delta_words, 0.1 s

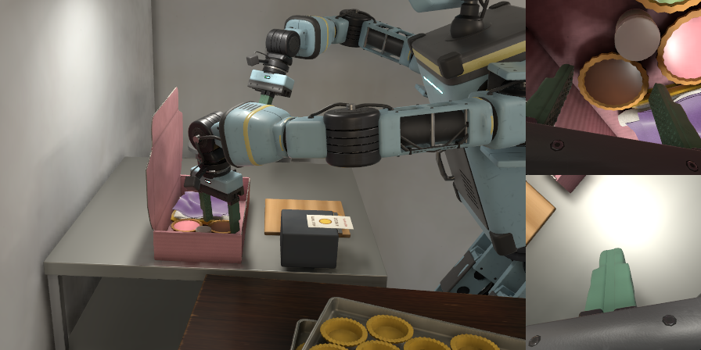R 6 406 1519, -26 91 -33, -80 -1 60, 0. L -74 543 1169, 9 99 11, -74 0 67, 73. Base. Camera 580, 1 35 94, 100 -3 0

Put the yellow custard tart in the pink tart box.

L left 1 up 11 B500500500
